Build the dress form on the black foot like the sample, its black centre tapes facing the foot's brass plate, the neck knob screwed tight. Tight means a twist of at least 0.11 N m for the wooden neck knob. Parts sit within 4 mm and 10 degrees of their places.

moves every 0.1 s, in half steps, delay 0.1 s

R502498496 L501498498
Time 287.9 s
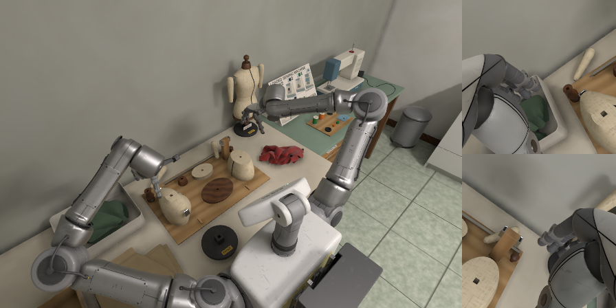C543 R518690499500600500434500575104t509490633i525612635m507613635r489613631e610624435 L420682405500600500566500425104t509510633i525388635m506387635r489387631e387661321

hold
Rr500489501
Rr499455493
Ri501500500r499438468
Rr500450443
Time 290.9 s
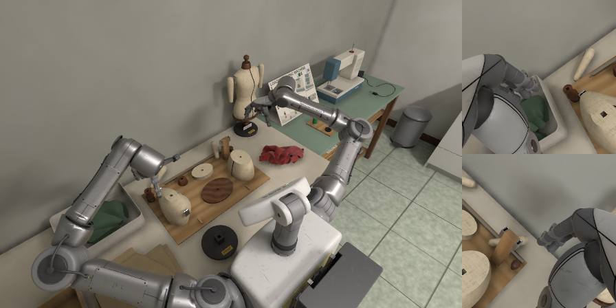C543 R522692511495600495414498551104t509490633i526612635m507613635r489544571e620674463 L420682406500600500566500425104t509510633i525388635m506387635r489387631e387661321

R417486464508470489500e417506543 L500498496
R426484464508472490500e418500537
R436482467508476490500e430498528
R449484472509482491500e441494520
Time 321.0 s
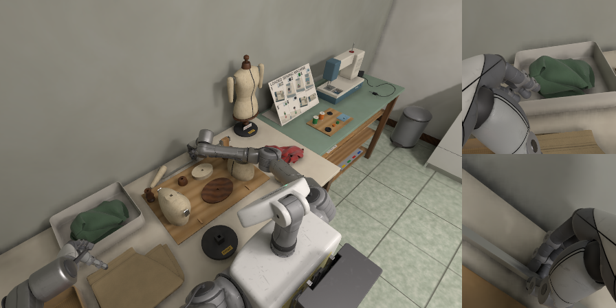C543 R438763523500600500431500573005t517543632i525563634m507563634r489541563e538718471 L379703350523591535583500444104t509510633i525388635m506387635r489387631e426645240

R509454500e504472509
R507456499
R505472498
hold
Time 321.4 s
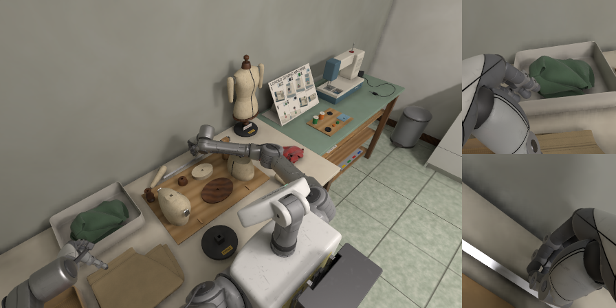C543 R439755523500600500431500573000t519550630i524560633m506557631r489541563e540714473 L379703350523591535583500444104t509510633i525388635m506387635r489387631e426645240

hold
hold
hold
hold
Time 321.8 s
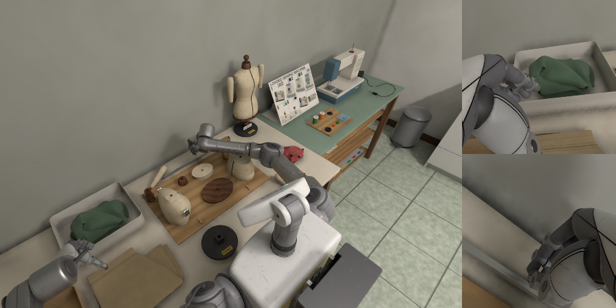C543 R440754523500600499431500573000t519550629i524560633m506557631r489541563e540713473 L379703350523591535583500444104t509510633i525388635m506387635r489387631e426645240

hold
Rt501507497i499496499
Rt499495502i500508503m499495496
Rt495475507i499527506m499487476r500501502
Rt492456507i497541503m500489461r500501505
Rt492452502i495535499m500498462r500501505
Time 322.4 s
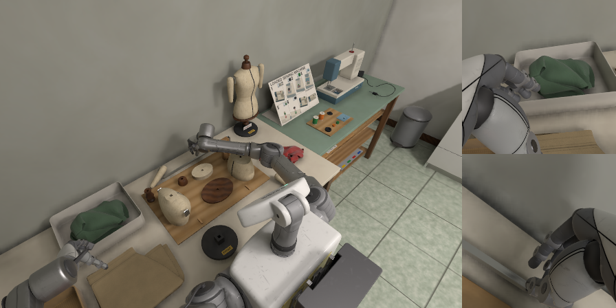C543 R440754523500600499431500573013t516534635i524580639m505546613r489541564e540713473 L379703350523591535583500444104t509510633i525388635m506387635r489387631e426645240

Rt495467497i494524495m501501479r500502505
Rt497482496i495511497r500502504
Ri497506498m501501495
hold
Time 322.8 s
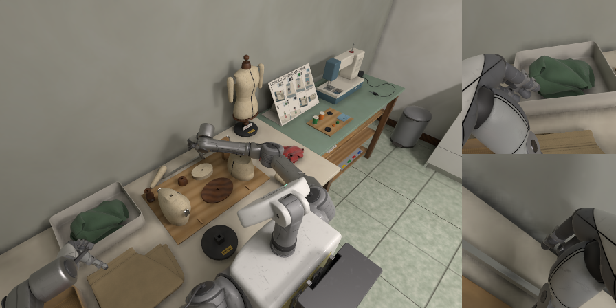C543 R440754523500600499431500573070t509492634i517611635m506545584r489543571e540713473 L379703350523591535583500444104t509510633i525388635m506387635r489387631e426645240

Rt500502500i499494501
R500500500t501506500i500490501
Rt501509501i500489501
R501502498t501509500i500491500
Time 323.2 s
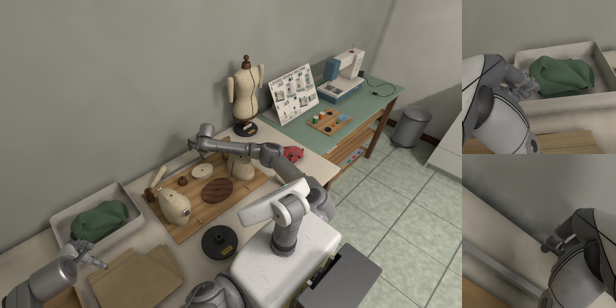C543 R439754523500600499431500573064t510495634i516603636m507547580r489543572e540713473 L379703350523591535583500444104t509510633i525388635m506387635r489387631e426645240

Rt502510500i500491497
R503502499t502510498i500490494
R502500501500502500500t502510494i500490491
R502502501t502510491i500491491
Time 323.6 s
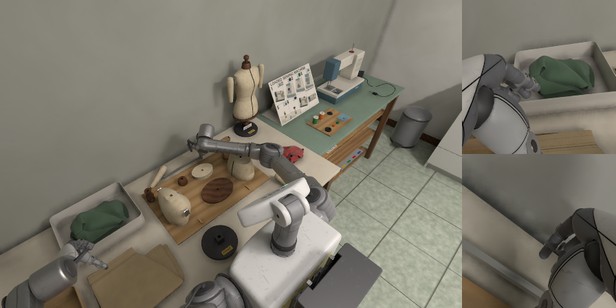C543 R439755523500600499432501573041t512510631i516587629m507547580r489543572e540714473 L379703350523591535583500444104t509510633i525388635m506387635r489387631e426645240

Rt503509491i501491495
R501500498t502509494i501491498
R501500498t502509497i501490499
R500502500i500494499
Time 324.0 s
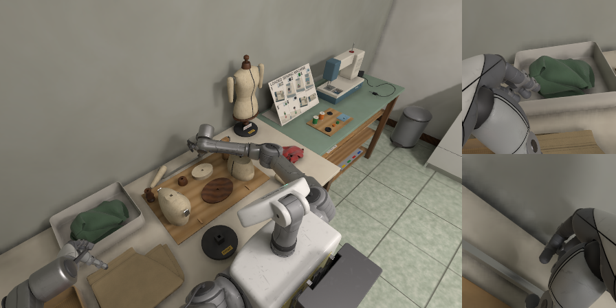C543 R439755523500600499432501573025t515521622i517577624m507547580r489543572e539714473 L379703350523591535583500444104t509510633i525388635m506387635r489387631e426645240

Rt501505500i501495500
R503502499t501504500i501496500
R503500499t500502500i500497500
R503500499t501504500
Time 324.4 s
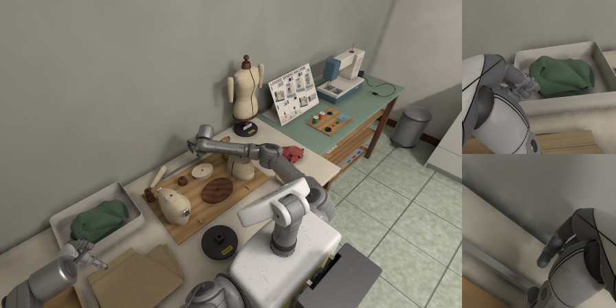C543 R439756523500600499432501573015t516528622i518570624m507547580r489543572e539714472 L379703350523591535583500444104t509510633i525388635m506387635r489387631e426645240

R500500500500502500500t500501500i500499500
R500502500t500506499i501493498m500500498r500500498
R501502498t500502500i500499500m499500500r500500499
Rt500504499i500498499m499500500
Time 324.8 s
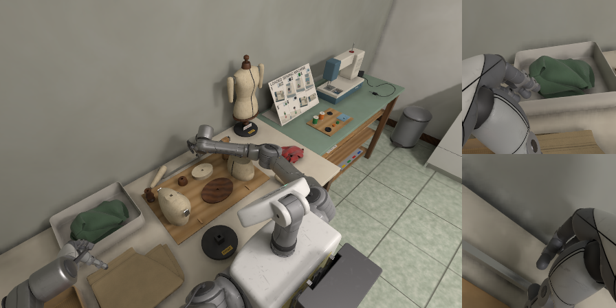C543 R438756523500600499433501574008t517532622i519566623m507547579r489543570e538714472 L379703350523591535583500444104t509510633i525388635m506387635r489387631e426645240

R503500499t500500501i499503501m500500501r500500501
R502500501
R500502500
Ri500501500
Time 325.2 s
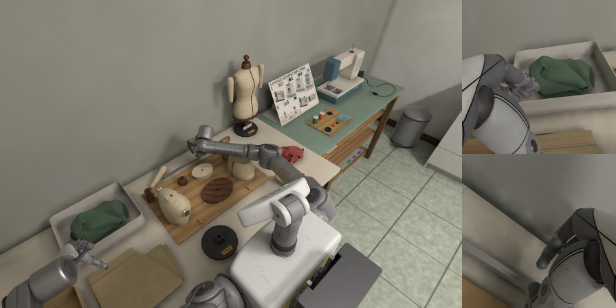C543 R438757523500600499433501574009t517532622i518569624m507547580r489543571e538715472 L379703350523591535583500444104t509510633i525388635m506387635r489387631e426645240

R501500498
R503500499502502501500
R503502499
R503502499
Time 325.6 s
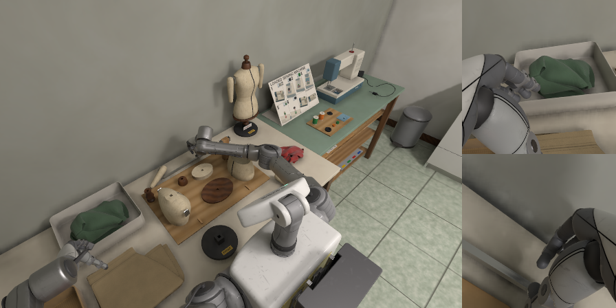C543 R438757523500600500433500574010t517532622i518569624m507547580r489543571e538715472 L379703350523591535583500444104t509510633i525388635m506387635r489387631e426645240

hold
hold
hold
R500510500
R500522500
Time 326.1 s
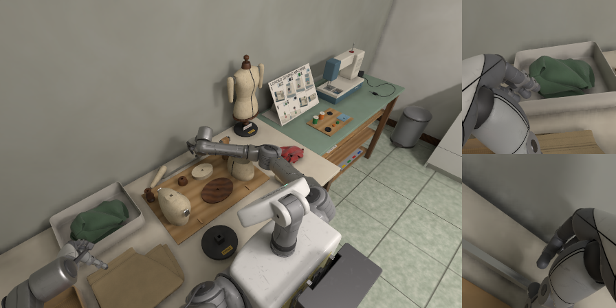C543 R438758523500600500433500574010t517532622i518569624m507547580r489543571e538715472 L379703350523591535583500444104t509510633i525388635m506387635r489387631e426645240

R501530498
R501528498
R501522498
R501516498
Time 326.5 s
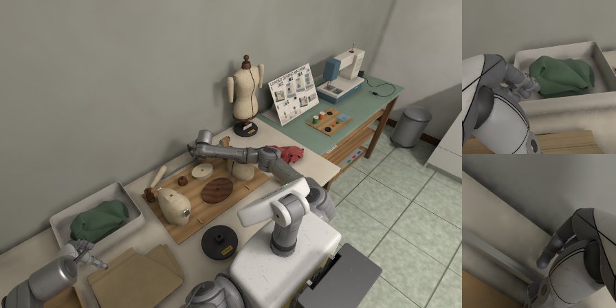C543 R437764523500600500433500574010t517532622i518569624m507547580r489543571e537718471 L379703350523591535583500444104t509510633i525388635m506387635r489387631e426645240

R503514499
R503512499
R504510500
hold
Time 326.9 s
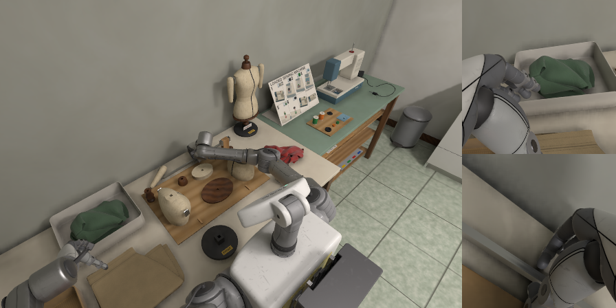C543 R437766523500600500433500574009t517533622i518569624m507547580r489543571e537719470 L379703350523591535583500444104t509510633i525388635m506387635r489387631e426645240

hold
Rt500503500i500497500
Rt501505500i501495500
hold
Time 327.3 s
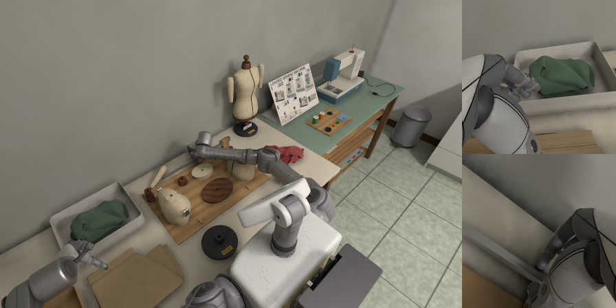C543 R437766523500600500433500574008t517533622i518568623m507547580r489543571e537719470 L379703350523591535583500444104t509510633i525388635m506387635r489387631e426645240

Rt501505500i500496500
Rt501505500i500496501
hold
Rt500502500i500496501
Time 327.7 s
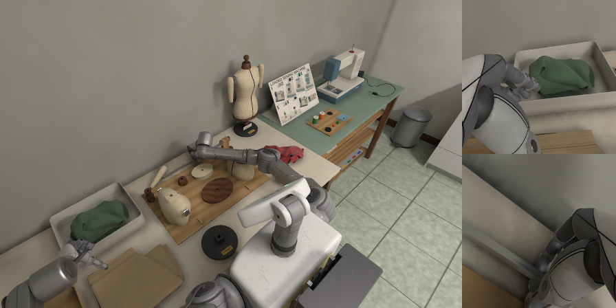C543 R437766523500600500433500574000t518539622i519563623m507547580r489543571e537719470 L379703350523591535583500444104t509510633i525388635m506387635r489387631e426645240

Rt500502499i500499499
Rt500505498i500496498m500500498r500500497
Rm500500496
Rt500504499r500500497
Rt500504499m500500497r500500497
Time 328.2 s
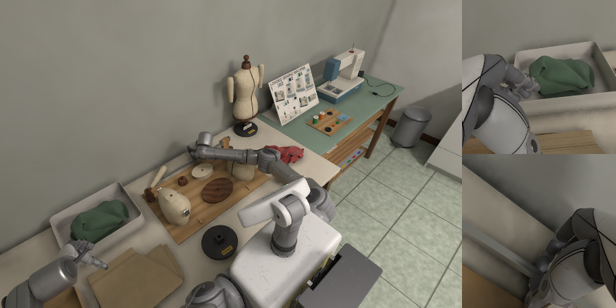C543 R437766523500600500433500574000t518540622i519562623m507547578r489544569e537720470 L379703350523591535583500444104t509510633i525388635m506387635r489387631e426645240

Rt500504499m500500497r500500497
hold
Rt500504499m500500497r500501497
R504504500
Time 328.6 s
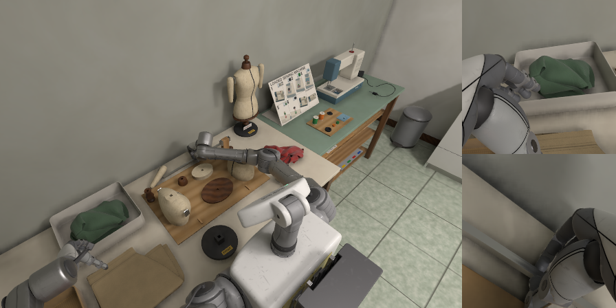C543 R437766523500600500433500574000t518540622i519562623m507547574r489544565e537720470 L379703350523591535583500444104t509510633i525388635m506387635r489387631e426645240

R504500500t500504499m500501497r500501498
R504496500
R507492504t500504499r500501499
R511488506
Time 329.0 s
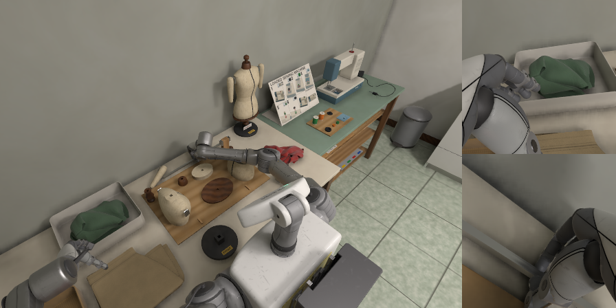C543 R437766523500600500433500574000t518540622i519562623m507548570r489545563e537719470 L379703350523591535583500444104t509510633i525388635m506387635r489387631e426645240

R512486507t500505498
R512484507t500505498i501496498
R513482509t500504498
R511480508t500504499
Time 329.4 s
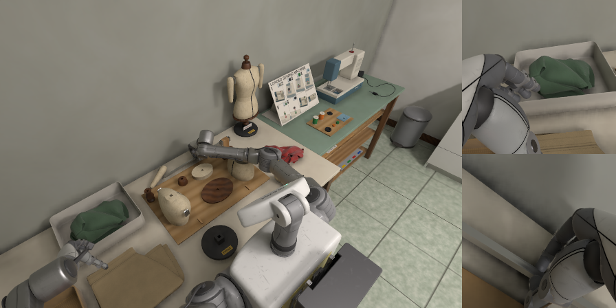C543 R439764524500600500433500574000t518540622i519563623m507548570r489546562e538719471 L379703350523591535583500444104t509510633i525388635m506387635r489387631e426645240

R511480506
R508478502
R506478501
R504478500
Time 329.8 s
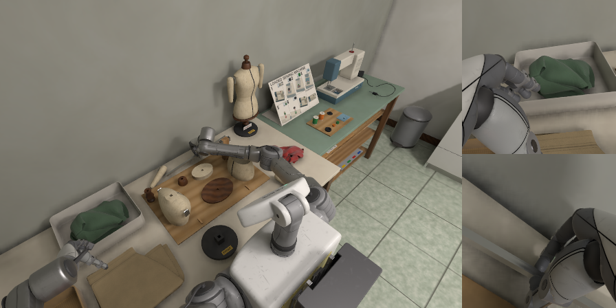C543 R441760526500600500433500574000t518540622i519562623m507548570r489546562e540717472 L379703350523591535583500444104t509510633i525388635m506387635r489387631e426645240

R503478499
R500480500
hold
R503496499
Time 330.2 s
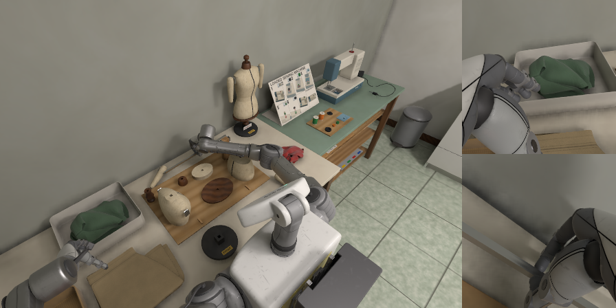C543 R441757526500600500433500574000t518540622i519562623m507548570r489546562e540715472 L379703350523591535583500444104t509510633i525388635m506387635r489387631e426645240

hold
hold
R503482499495500504500t500507497i501493497m500500499
R504466497490500510500t500508497i501492497r500501499
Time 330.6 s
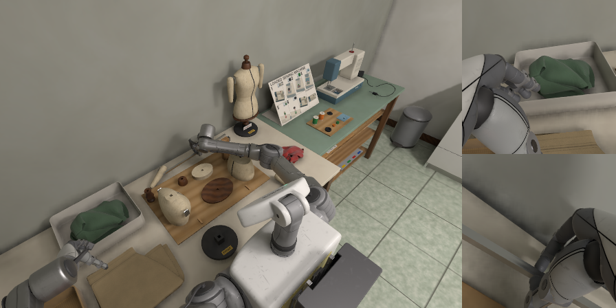C543 R441756526500600500433500574000t518540622i519562623m507548570r489546562e540715472 L379703350523591535583500444104t509510633i525388635m506387635r489387631e426645240

R504452497488500514500t500508497m500501499e511480508
R506450497487500516500t500509497m500501499r500501499
R504448497487500516500t500509497
R504450497486500517500t500508497m500500499r500500499
